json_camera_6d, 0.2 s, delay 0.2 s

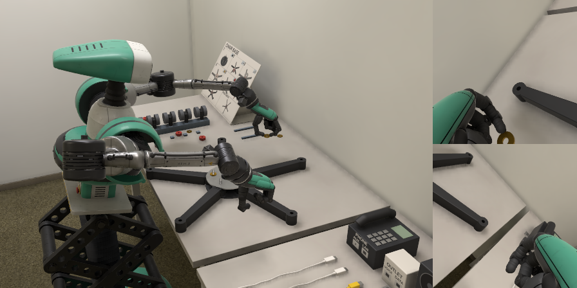R 104 172 1331, 3 89 46, 80 -30 53, 17, tips 16 24 106, 17 69 108, 6 44 75, -10 40 67, -19 34 62. L 194 -27 1869, 4 91 40, -99 -1 13, 9, tips 18 -30 107, 18 -62 108, 6 -44 64, -10 -42 58, -21 -41 52. Base. Camera 954, -3 -89 -46
{"right": {"position": [0.104, 0.172, 1.331], "rotation": [-0.604, -0.349, 0.717, 0.796, -0.300, 0.525], "gripper": 0.017, "thumb": [0.016, 0.024, 0.106], "index": [0.017, 0.069, 0.108], "middle": [0.006, 0.044, 0.075], "ring": [-0.010, 0.040, 0.067], "little": [-0.019, 0.034, 0.062]}, "left": {"position": [0.194, -0.027, 1.869], "rotation": [-0.123, 0.405, -0.906, -0.992, -0.011, 0.129], "gripper": 0.009, "thumb": [0.018, -0.030, 0.107], "index": [0.018, -0.062, 0.108], "middle": [0.006, -0.044, 0.064], "ring": [-0.010, -0.042, 0.058], "little": [-0.021, -0.041, 0.052]}, "base": [0.000, 0.000, 0.000]}

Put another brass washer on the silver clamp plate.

{"right": {"position": [0.104, 0.172, 1.332], "rotation": [-0.604, -0.348, 0.717, 0.796, -0.299, 0.526], "gripper": 0.017, "thumb": [0.017, 0.024, 0.107], "index": [0.017, 0.069, 0.108], "middle": [0.006, 0.044, 0.074], "ring": [-0.010, 0.040, 0.067], "little": [-0.019, 0.034, 0.062]}, "left": {"position": [0.141, 0.014, 1.794], "rotation": [-0.432, 0.318, -0.844, -0.902, -0.150, 0.405], "gripper": 0.000, "thumb": [0.017, -0.033, 0.105], "index": [0.019, -0.058, 0.106], "middle": [0.006, -0.044, 0.064], "ring": [-0.011, -0.042, 0.057], "little": [-0.021, -0.040, 0.053]}, "base": [0.000, 0.000, 0.000]}
